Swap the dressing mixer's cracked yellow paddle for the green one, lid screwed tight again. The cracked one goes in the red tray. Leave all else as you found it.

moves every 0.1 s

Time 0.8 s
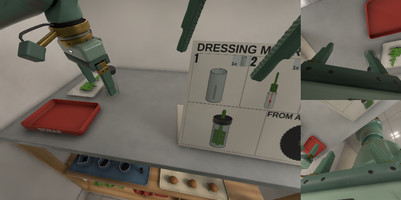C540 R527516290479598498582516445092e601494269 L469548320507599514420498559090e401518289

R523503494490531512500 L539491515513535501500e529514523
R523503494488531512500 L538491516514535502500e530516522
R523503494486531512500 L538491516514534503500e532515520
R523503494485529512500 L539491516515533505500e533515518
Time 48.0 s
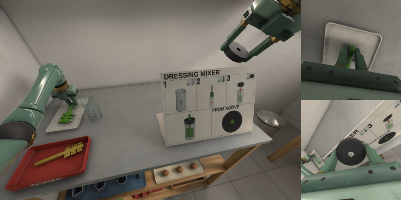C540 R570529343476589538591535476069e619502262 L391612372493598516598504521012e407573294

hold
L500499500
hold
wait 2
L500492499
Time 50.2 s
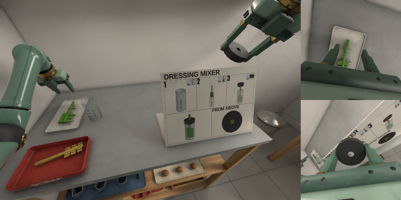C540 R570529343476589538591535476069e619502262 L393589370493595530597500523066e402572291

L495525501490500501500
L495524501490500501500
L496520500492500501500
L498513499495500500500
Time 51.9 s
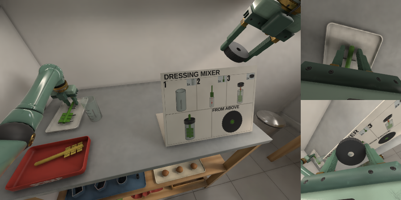C540 R570529343476589538591535476069e619502262 L391612372492598516598504522032e406573293

hold
hold
L500499500500500500468
hold
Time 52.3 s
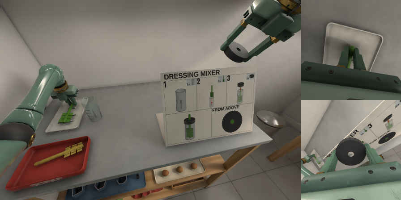C540 R570529343476589538591535476069e619502262 L391612372492598516598504522012e406573293

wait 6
L499499499
hold
hold
hold
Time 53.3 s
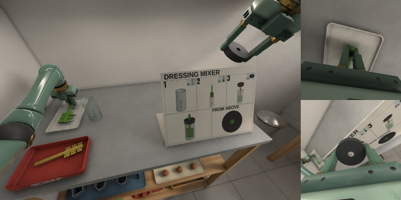C540 R570529343476589538591535476069e619502262 L390612372492598517598504521012e406573293

L500492499
L500485499
L500477499
L501471499
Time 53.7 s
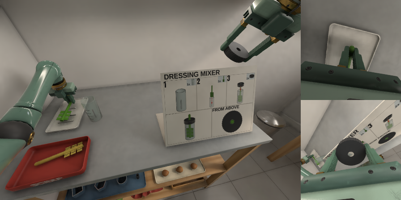C540 R570529343476589538591535476069e619502262 L390607372492598517598504522012e406572294

L502466498503499499500
L504462497508499499500
L507458494513499499500
L509454492518498499500
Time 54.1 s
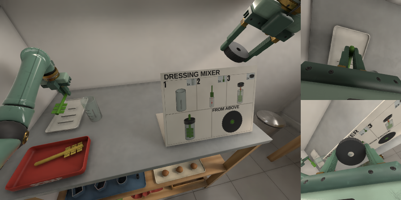C540 R570529343476589538591535476069e619502262 L392590371492596528597501523012e403571291

L511452491521498498500e487512484
L512451491522499498500e489510486
L512450490522499497500e490507488
L512449490522499497500e492505490
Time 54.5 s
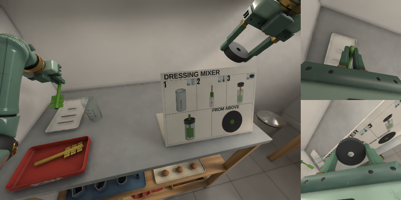C540 R570529343476589538591535476069e619502262 L397569367494582557597491524012e397576285

L513449490523499497500e495505493
L513448489523499497500e498505495
L512448489523499496500e501504498
L512448489523500496500e504503501
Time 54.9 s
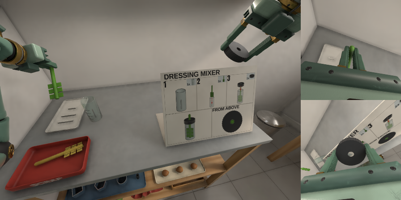C540 R570529343476589538591535476069e619502262 L402550363495562578596481521012e396577283

L513449489522500496500e506503504
L512451489521500497500e508501506
L510459490518500497500e507501506
L507469492514500498500e506501505
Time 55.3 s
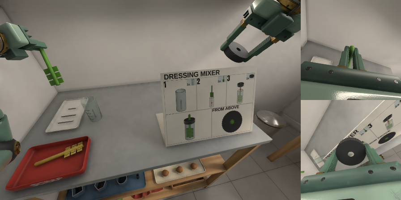C540 R570529343476589538591535476069e619502262 L407529358497535594595470514012e399578285

L504483496508500499500
hold
hold
hold
L500500500
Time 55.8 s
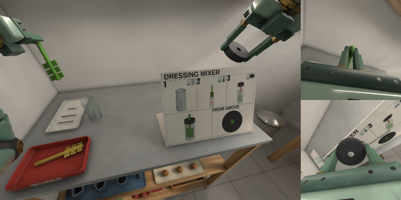C540 R570529343476589538591535476069e619502262 L409523357498525597594468510012e400578286

L501500501 B500500501
L503499501500501500500 B500500502
L504499502 B500500504
L505500503500501500500 B500500505
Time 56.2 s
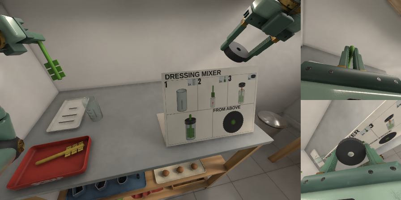C540 R570529343476589538591535476069e619502262 L410523358499525597594468510012e400578286

L506500503500501500500 B500500506
L508500504500502500500 B500500507
L509499505500502500500 B500500508
L510499505500502500500 B499500509
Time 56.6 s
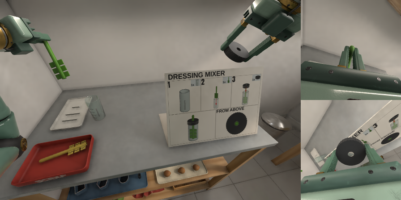C540 R570529343476589538591535476069e620502262 L414523360501526597594468507012e402578288

L512499506500502500500 B499501511
L513499506500502500500e509500507 B500501512
L514500507500503500500e510500507 B500500512
L516500508500503500500e509500506 B499500513
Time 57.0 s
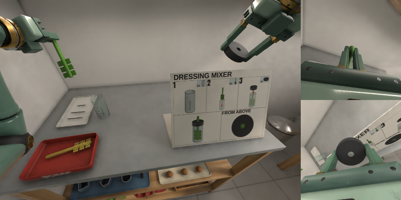C540 R570529343476589538591535476069e620502261 L420523363505526596595468504012e405577290

L517498508500503500500e509499506 B499500515
L517499507500503500500e510499506 B500500516
L518500509500503499500 B500500517
L520500510500504500500 B499501517
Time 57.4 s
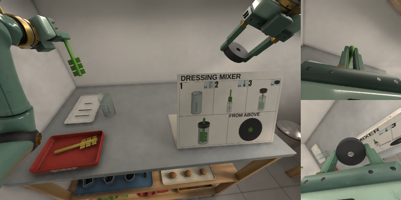C540 R570530343476589538591535476069e620502261 L427523368509526596595467500012e410577293

L521499509501504500500 B499501518
L522499508501504500500 B500500519
L523499509500504500500 B500500520
L525499510500504500500e515498509 B499500521
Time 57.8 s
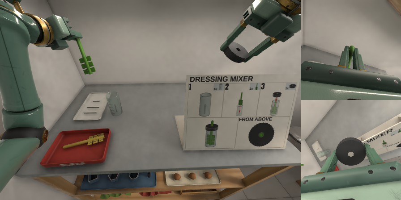C540 R570530343476589538591535476069e619502262 L436523372514526596595468495012e413576296

L525499509500504500500e516499509 B499500522
L526499508501505500500e514498507 B499501522
L527499509500505500500e514497506 B499501522
L527500509500505500500e515497506 B499500523
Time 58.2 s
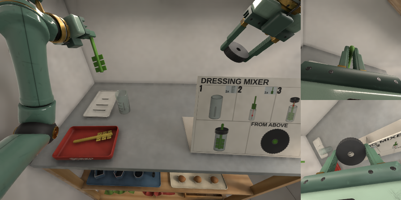C540 R570529343476589538591535476069e619502262 L447523376521526594594468488012e420575299

L528499508500505500500 B499500524
L529499507501505500500 B500501524
L529499507501504499500 B500501524
L530500508500505499500 B499500525
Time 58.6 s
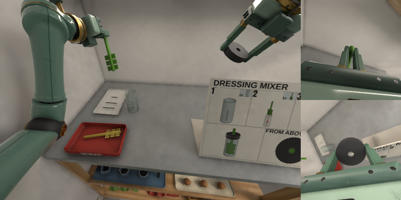C540 R570530343476589538591535476069e619502262 L459523380527525593593468482012e426573302

L531499506500505500500e517496506 B499500525
L531498505500505500500e518497506 B499500525
L531500505500505500500e517496505 B499501525
L531500505500505500500e515496504 B499501525
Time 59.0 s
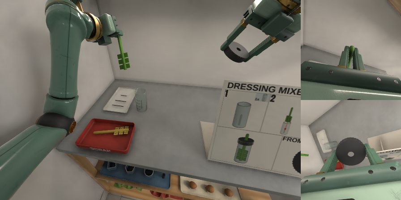C540 R570529343476589538591535476069e620502261 L474523383535526590591468474012e434571305

L530499504500505500500e515495504 B499500525
L531499503501505500500e515496503 B499500525
L532499503501505500500e515495503 B499501525
L531499503500505500500e515495503 B499501525
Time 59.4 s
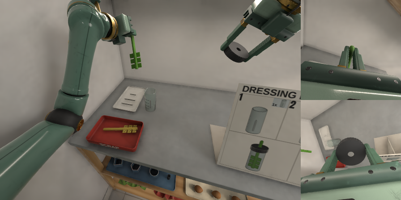C540 R570529343476589538591535476069e619502262 L486523385540526588589468468012e439569306

L530499502500505500500e515495503 B500500525
L531499500500505500500e515495502 B500500524
L531500500500505500500e515495501 B499500524
L529499500500505499500 B499501523
